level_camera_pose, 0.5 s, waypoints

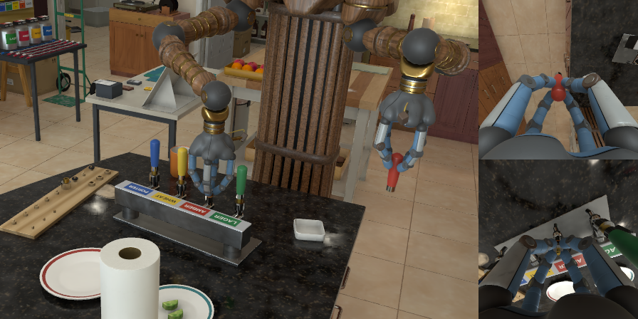R -29 714 1422, 0 100 0, -15 0 -99, 14, tips 0 -17 178, 17 -1 179, 0 17 179, -16 0 179. L 425 500 1212, 0 100 0, -92 0 -39, 22, tips 0 21 178, 21 1 179, 0 -20 178, -21 0 178. Base. Camera 860, 3 40 92, 100 -8 0
R493679605500600500485500401014t500500500i500500500m500500500r500500500 L606625553500600500408500461022t500500500i500500500m500500500r500500500 B500500500

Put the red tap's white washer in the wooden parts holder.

R491649607500600500480500402000t500507496i487500493m500489495r513500493 L606625553500600500408500461007t498487493i485499492m500520489r513500494
